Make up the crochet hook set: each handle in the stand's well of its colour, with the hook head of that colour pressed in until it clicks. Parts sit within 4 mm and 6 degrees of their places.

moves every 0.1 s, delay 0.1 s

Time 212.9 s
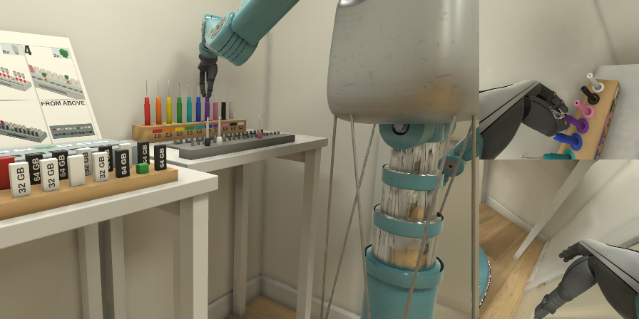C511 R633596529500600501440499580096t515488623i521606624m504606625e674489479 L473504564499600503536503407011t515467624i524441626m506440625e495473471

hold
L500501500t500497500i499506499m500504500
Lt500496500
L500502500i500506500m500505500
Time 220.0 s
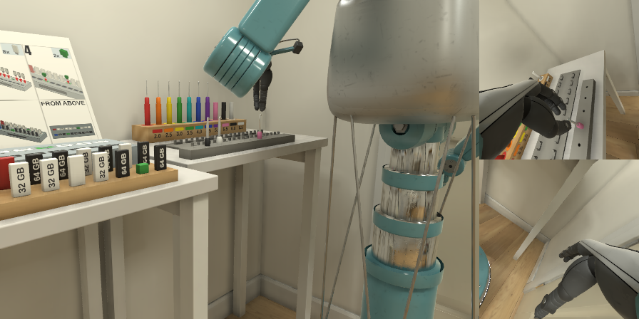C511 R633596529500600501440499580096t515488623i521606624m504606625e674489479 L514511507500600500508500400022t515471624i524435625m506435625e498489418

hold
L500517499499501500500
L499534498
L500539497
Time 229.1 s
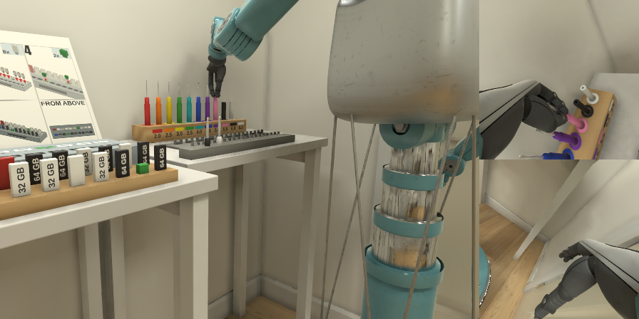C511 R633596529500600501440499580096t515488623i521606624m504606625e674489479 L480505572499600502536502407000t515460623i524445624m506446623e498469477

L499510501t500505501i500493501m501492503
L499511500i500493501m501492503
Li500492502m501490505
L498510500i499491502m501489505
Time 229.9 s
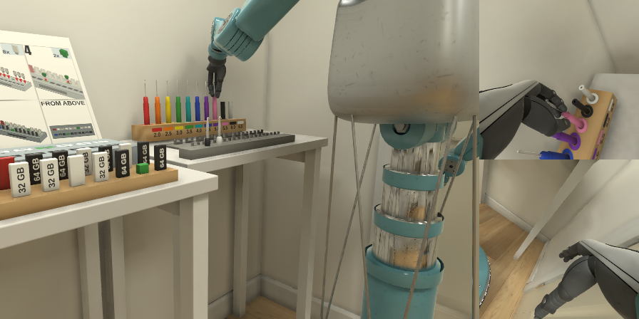C511 R633596528500600501440499580096t515488623i521606624m504606625e674489479 L480505572499600504535504407012t515468624i524440624m505441623e498470477

Lt500495500i500502501m501500503
Li500501501m501500503
Lt500498499i500497501m501495503
L498509499t501493498i499499500m501497502
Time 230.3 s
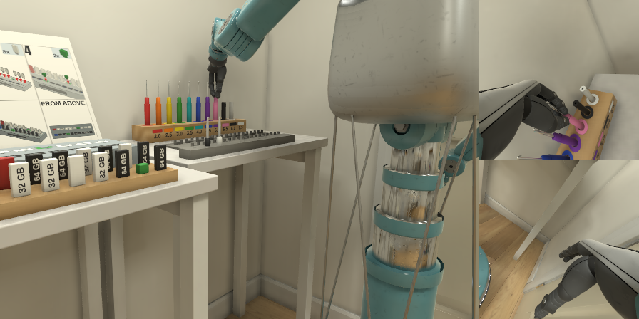C511 R633596528500600501440499580096t515488623i521606624m504606625e674489479 L480505572499600504535504407000t515463624i524447624m506448622e499470477

L498507499t501488496i499502499m500499501
L498506499t501487496i499503499m500500501
hold
Lt500500501i499499501m501496503
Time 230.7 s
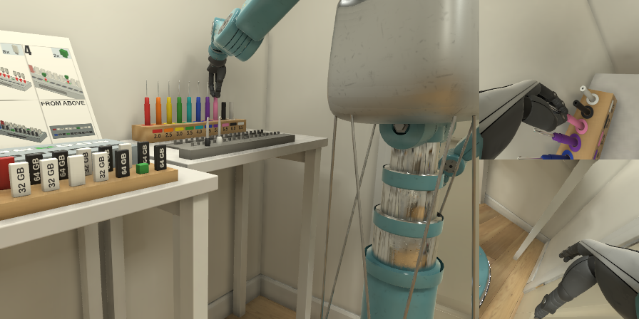C511 R633596529500600501440499580096t515488623i521606624m504606625e674489479 L480505572499600503535503407000t516455622i524447624m506448622e499470477

Lt500503501i500498501m501495503
L498506499m501496503
Lt500505501i500497501
Lt499506501i500496502m501494504
L498508499t499510501i500489502m501487505
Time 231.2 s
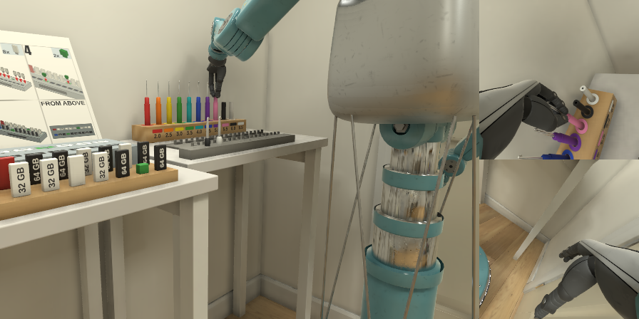C511 R633596529500600501440499580096t515488623i521606624m504606625e674489479 L480505572499600503535503407000t516459624i524447624m506448622e499469477

L498511499t500511501i500484502m501481505
L498512500i500482501m501479504
L498511500i499483501m501480504
L499505500i498486501m502482505
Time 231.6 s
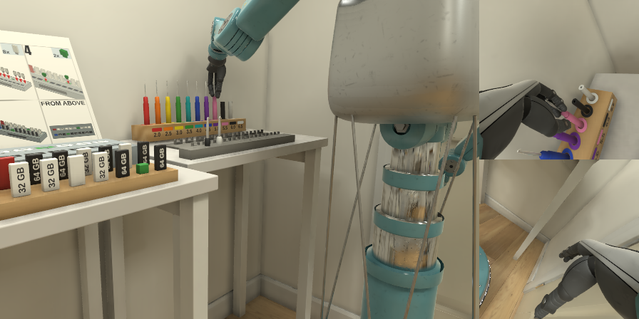C511 R633596528500600501440499580096t515488623i521606624m504606625e674489479 L480505572498600504536504407017t515470625i524437624m506439622e498470477

L500494501498502499500i498489501m502484505
L502477500498503499500i498492501m502486505
L505456499500504500500i498496501m503489504
L505458482500504500500i501506501m500505500
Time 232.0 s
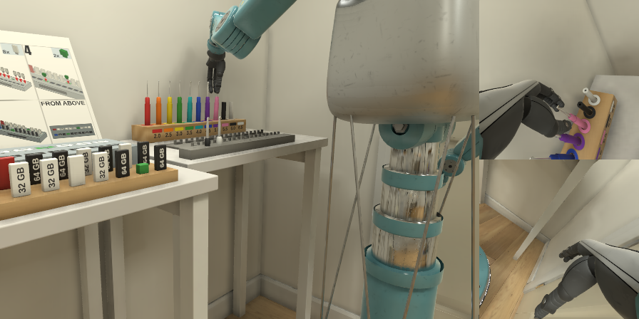C511 R632596529500600501440499580096t515488623i521606624m504606625e674489479 L479501572499600502534502406031t515471625i523426625m507424627e497468478

L502475462499504500500i501509500m499512498
L500496448499503499500i501509499m499512497
L499506444499503499500e482521451
L499511443499504499500
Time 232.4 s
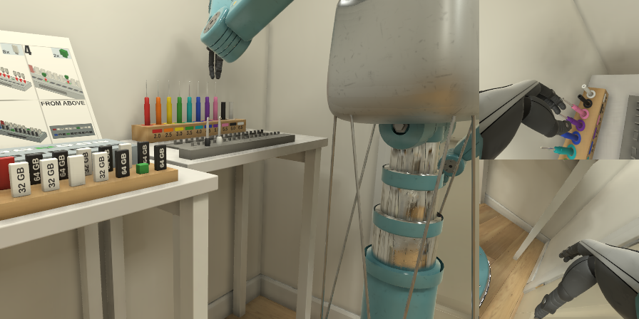C511 R633596529500600501440499580096t515488623i521606624m504606625e674489479 L481490556499600502529503404023t515472625i523434626m507433626e491471468

L499512443499504499500
L499512442499503499500
L499512442499503499500
L499512442498503499500
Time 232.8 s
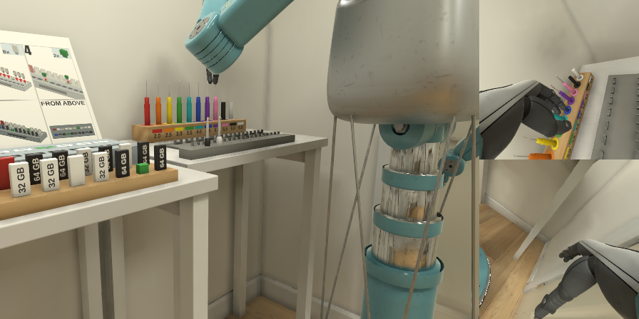C511 R633596529500600501440499580096t515488623i521606624m504606625e674489479 L480494532499600502524502403022t515471625i523435625m507434625e486478446

L499511443498504500500
L499512443499504500500
L499512443499503499500
L499513443499503499500
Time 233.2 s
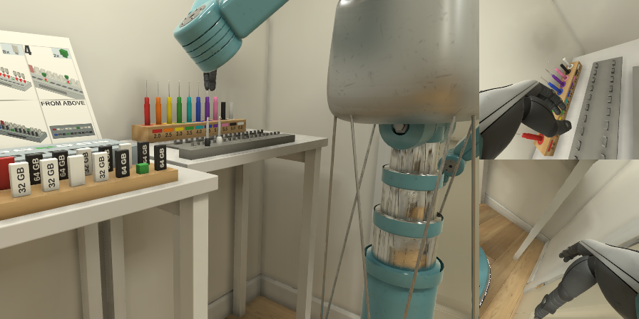C511 R633596529500600501440499580096t515488623i521606624m504606625e674489479 L480499508499600501519502402022t515471625i523435625m507434625e485478420

L499514444499503499500e512478435
L500515444499504499500e518476438
L500516445499504500500e525478444
L501517452499503500500
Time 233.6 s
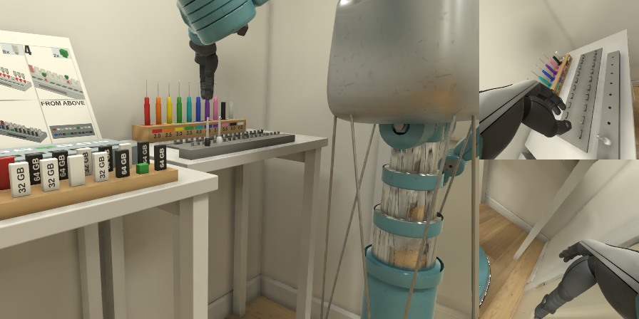C511 R633596529500600501440499580096t515488623i521606624m504606625e674489479 L479504485500600501514501401022t515471625i523435625m507434625e490469393

L503516461499503500500
L504514473499503500500
L504510485499503500500
L503506494499502500500
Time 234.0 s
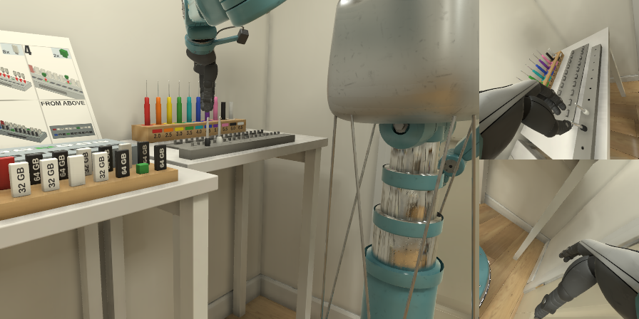C511 R633596529500600501440499580096t515488623i521606624m504606625e674489479 L480510470500600501509501400022t515471625i523435625m507434625e501465378

L501503498
hold
hold
hold
L501517499499501499500
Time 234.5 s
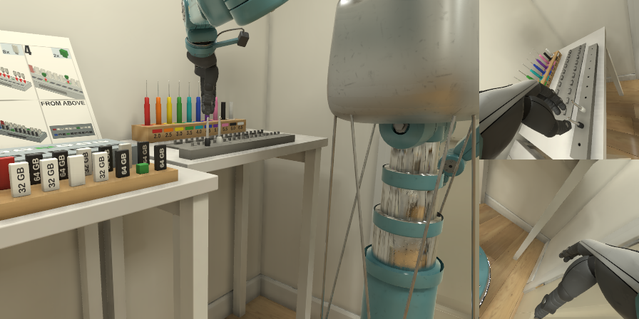C511 R633596529500600501440499580096t515488623i521606624m504606625e674489479 L481511470500600500508500400022t515471625i523435625m507434625e502465377

L501534497
L500539498
L500533499
L500524500
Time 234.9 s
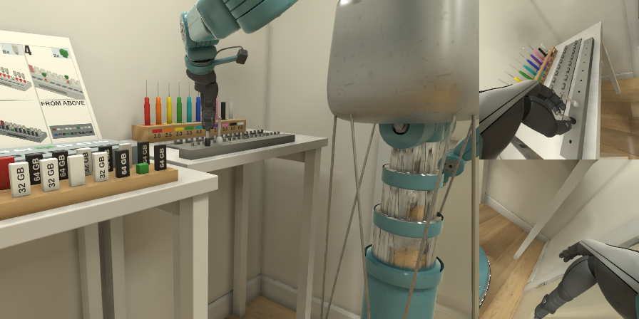C511 R633596529500600501440499580096t515488623i521606624m504606625e674489479 L481522469501600499507499400022t515471625i523435625m507434625e504468378

L500514500
L500506500
hold
hold
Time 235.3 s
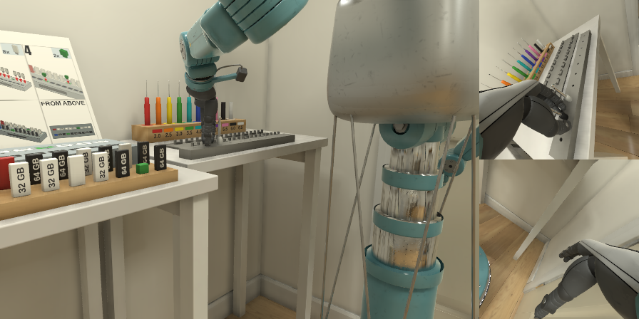C511 R633596529500600501440499580096t515488623i521606624m504606625e674489479 L481529469501600499507499400022t515471625i523435625m507434625e505470379

hold
Lt500494500i500504500m500505500
hold
Lt500494499i500504500m500505500
Lt500494499i500505500m500505500
Lm500505500
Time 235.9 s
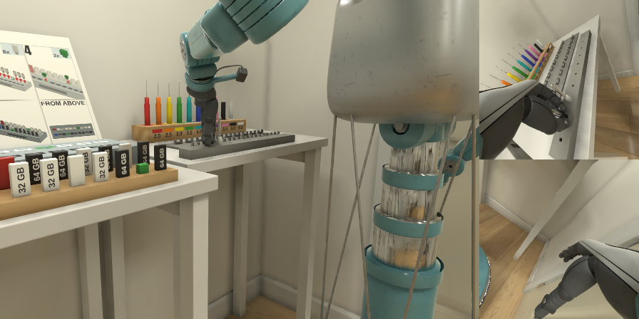C511 R633596529500600501440499580096t515488623i521606624m504606625e674489479 L481529469501600499507499400013t515466625i524438625m507439625e505470379

Li500505500
Lt500498499i500500499m499502499
Lt500493498i499502499m499503498
Lt501488496i499503498m499505497
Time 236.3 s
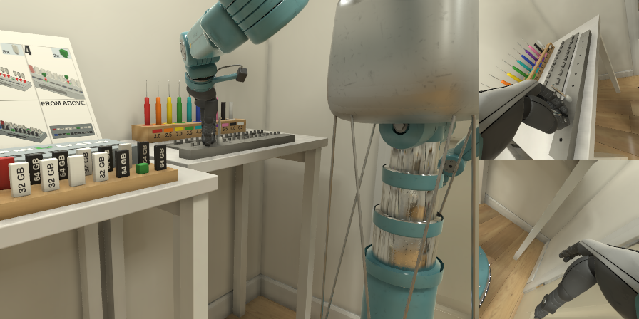C511 R633596529500600501440499580096t515488623i521606624m504606625e674489479 L481529469501600499507499400007t516464624i524443625m507442626e505470379

Lt501489496
L500496500t500492498
L500489500t500494498
L500478504m500506498
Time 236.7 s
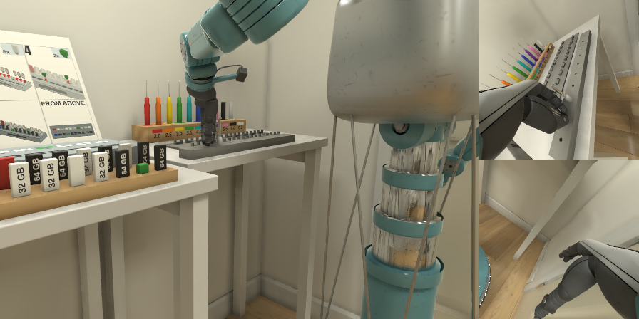C511 R633596529500600501440499580096t515488623i521606624m504606625e674489479 L481528469501600499507499400005t516461623i523442625m506441625e505470379

L499466510500498500500
L498462523500496500500
L499466537500496500500
L501474548501497500500e471515542
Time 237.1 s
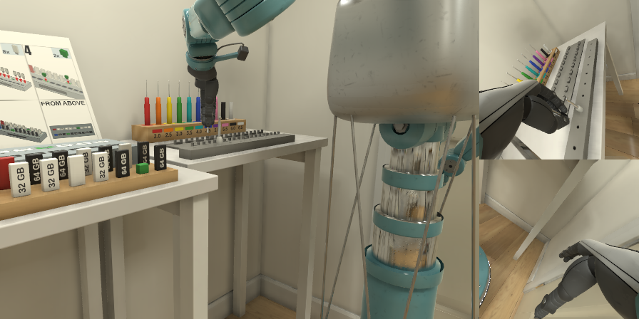C511 R633596529500600501440499580096t515488623i521606624m504606625e674489479 L481516473501600500510499400005t516462624i523443624m506442625e500468381

L504482553501496500500t499492498m500505498e477523551
L507488555501496500500e485527558
L509490557501496500500t499491497i500504499m500505497
L511491557501497500500t499490496m500506497
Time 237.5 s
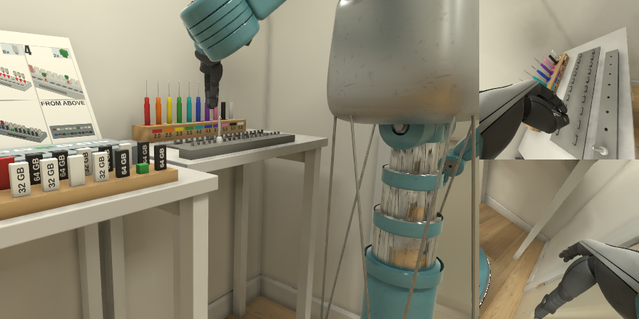C511 R633596529500600501440499580096t515488623i521606624m504606625e674489479 L482508494501600500515500401005t516462624i523443624m506442625e490476401

L511492557501497501500t499488496i499505499m500507497
L511492557501496501500
L511492557501496500500m499508497
L511492556501497500500
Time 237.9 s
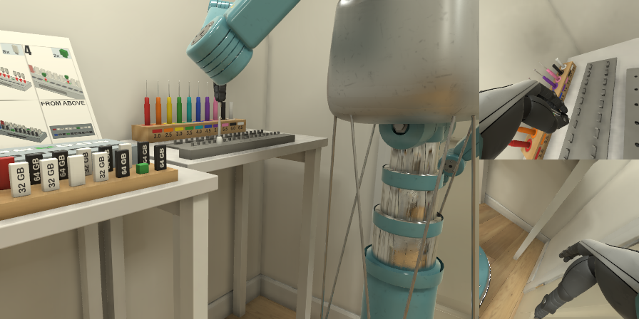C511 R633596529500600501440499580096t515488623i521606624m504606625e674489479 L487505518500600500521500402004t515462624i523444625m507441625e490484428

L511493556501497501500
L511493556501496501500
L511493556501496500500
L510493556502496500500
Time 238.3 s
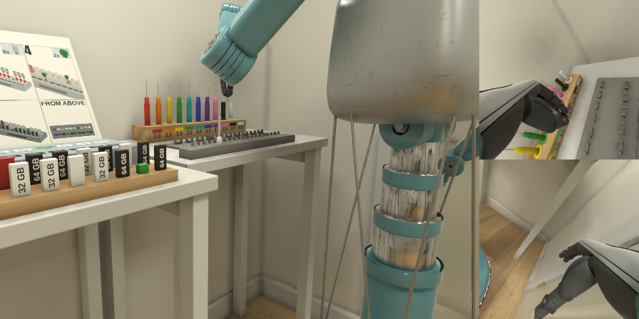C511 R633596529500600501440499580096t515488623i521606624m504606625e674489479 L492502542500600500526500403004t515462624i523444625m506442626e494483452

L508494556502496500500e509477547
L501494555501496501500e507471544
L488493553501496501500
L481496544502497500500
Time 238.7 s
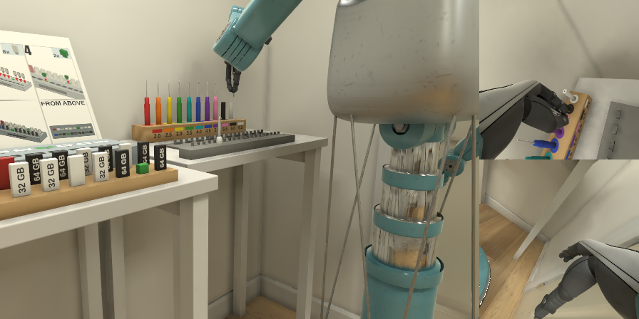C511 R633596529500600501440499580096t515488623i521606624m504606625e674489479 L495499565500600501531501405004t515462624i523444625m506442626e498474473

L478501530502497500500
L482507516502497500500
L490511506
L497512501t500491497i500503499
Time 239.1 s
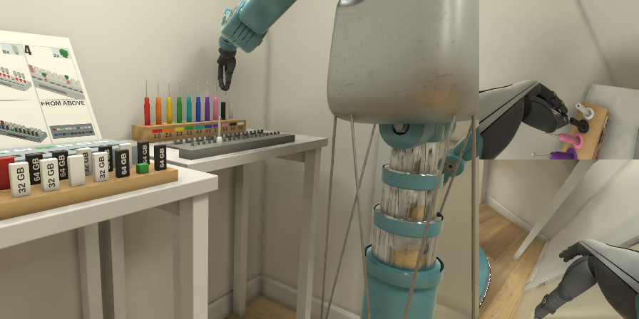C511 R633596529500600501440499580096t515488623i521606624m504606625e674489479 L487499579499600501535502406004t515462624i523444625m506442626e502464485

L500510500t500493497i500502499m501506497
L500507500
hold
hold
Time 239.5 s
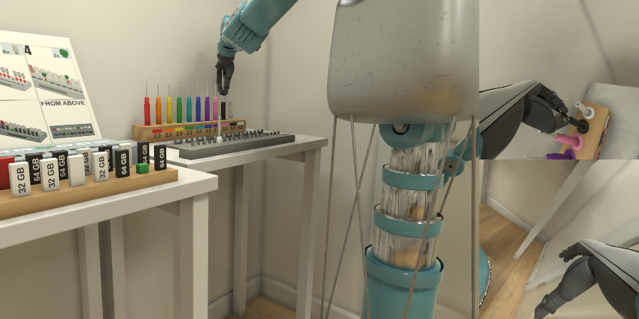C511 R633596529500600501440499580096t515488623i521606624m504606625e674489479 L487503580499600502535503407005t515462624i524444625m507442625e503465484

hold
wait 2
L498501500
L497502501
L498504501
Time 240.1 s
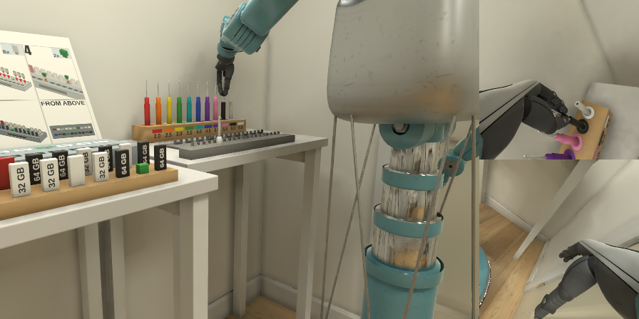C511 R633596529500600501440499580096t515488623i521606624m504606625e674489479 L486503580499600503535503407005t515462624i524444624m507442625e503465484

L500505501
L500506500
L500505500
L500504500
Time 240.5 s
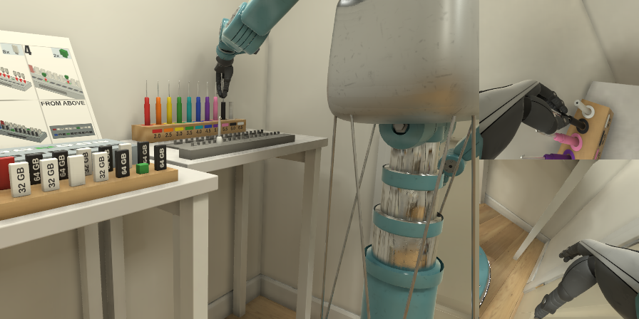C511 R633596529500600501440499580096t515488623i521606624m504606625e674489479 L486505580499600503535503407005t515462624i524444624m507442625e503465484

hold
hold
hold
L500503500t500496499i500501500m499503499
L500506500t500499500i500501500m500501500
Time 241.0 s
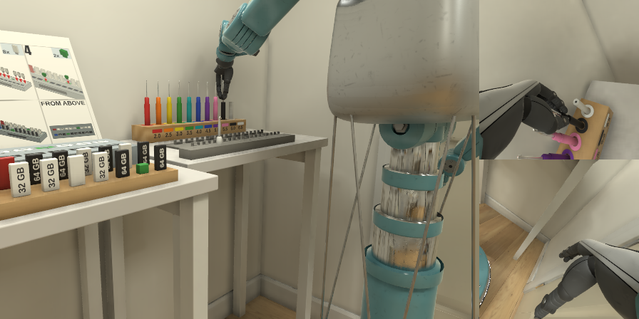C511 R633596529500600501440499580096t515488623i521606624m504606625e674489479 L486506580499600503535503407005t515462624i524444624m507442625e503465484

L500505500t500501500i500499500m500499500
L500501500t500502500i500498500m501498500
L500495500
L500489499i500498500
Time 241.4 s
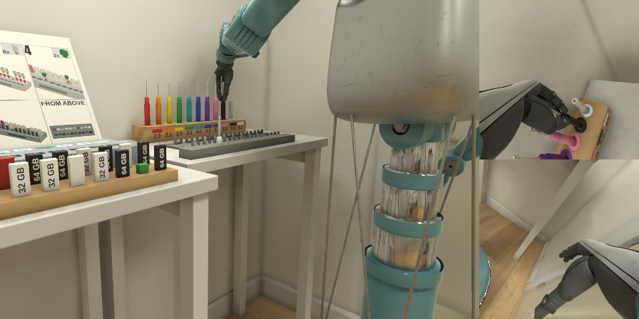C511 R633596529500600501440499580096t515488623i521606624m504606625e674489479 L486507580499600503535503407008t515464624i524443625m507440626e504466484

L499490500
L500496500
Li500501500
Lt500501500i499500500m499499500
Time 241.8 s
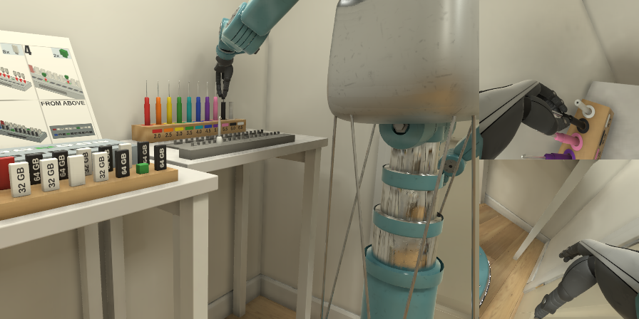C511 R633596529500600501440499580096t515488623i521606624m504606625e674489479 L486504580499600503536503407010t515465624i524441625m507439626e503465484

Lt500502500i500499500
Lt500498501i500501501m499505500
L500501500t500497501i500502501m500506500
Lt500496500i500503500m500506499
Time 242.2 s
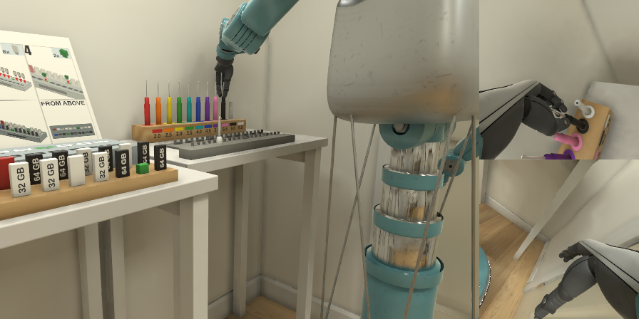C511 R633596529500600501440499580096t515488623i521606624m504606625e674489479 L486504580499600503536503407011t515466624i524441625m507439626e503465484

Lt500494500i500506500m500506499
L500503499t500494500m500506500
L500511498i500505500m500504500
L500516497t500494498i499503499m500502499
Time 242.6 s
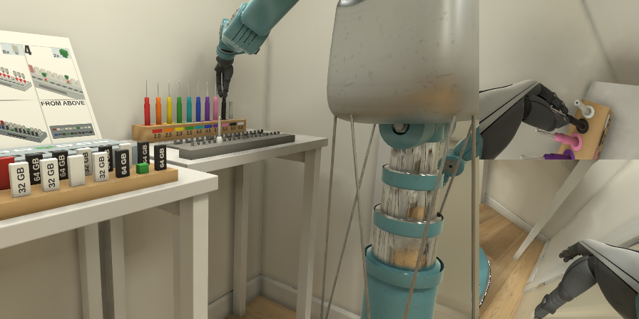C511 R633596529500600501440499580096t515488623i521606624m504606625e674489479 L486505580499600503535503407001t515462625i524445626m507446625e503465484

L500517497t501493497i499503498m499501498
L499514498
L498505499
L498498500m500502499
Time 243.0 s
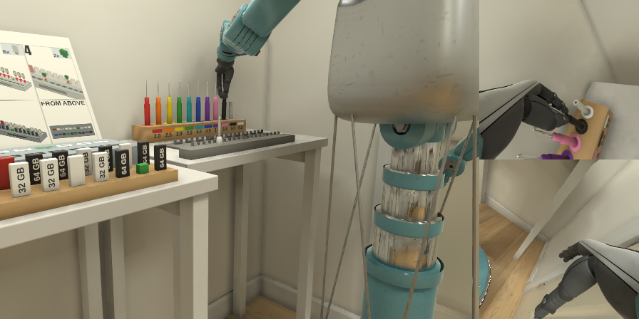C511 R633596528500600501440499580096t515488623i521606624m504606625e674489479 L486506580499600504535505407000t515460625i524445626m506448625e503466484

L499497500
hold
hold
hold
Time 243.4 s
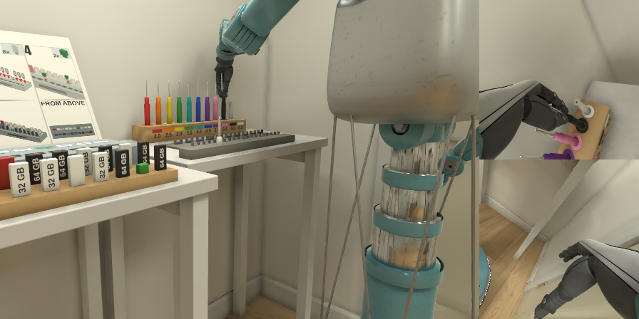C511 R633596529500600501440499580096t515488623i521606624m504606625e674489479 L486505580499600503535503407000t515459624i524445626m506448624e503465484

L500501501
Lt501497499i499503499m501500500
L500501500t500503500i499499500m500496501
L500502500t500508501i500495500m500491501
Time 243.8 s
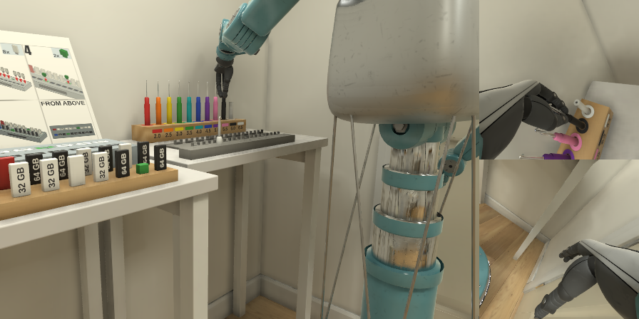C511 R633596529500600501440499580096t515488623i521606624m504606625e674489479 L486505580499600503536503407000t515459624i524445626m506448624e503465484

L500506500t500509501i500494500m500491501
L500509499m500490501
L500508499t500503500i499497500m501493501
Li499499500m500498500
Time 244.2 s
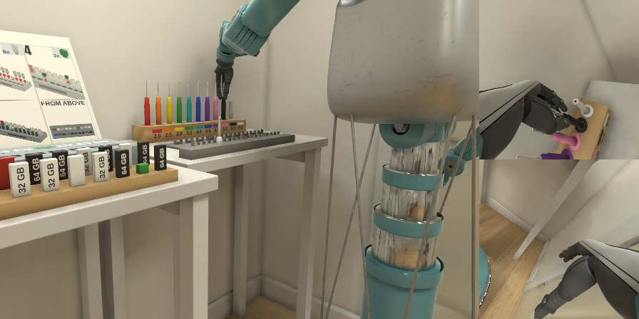C511 R633596529500600501440499580096t515488623i521606624m504606625e674489479 L486507580499600502536502407013t515467625i524439626m506439625e503466484

Lm500501500
Li500501500
hold
L500501500t500495500i500506500m500505500
hold
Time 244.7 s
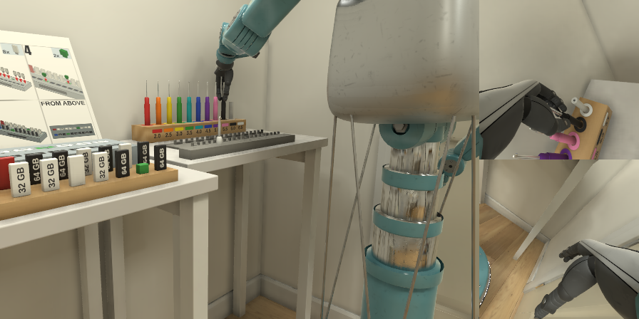C511 R633596529500600501440499580096t515488623i521606624m504606625e674489479 L486508580499600503535503407014t515468625i523439626m506438625e504466484

L500502500t500495500m500505500
Lt500496499i500503499m500502499
L500500500t501491497i499504498m500503498
L499497500t501489496i499505498m500504498
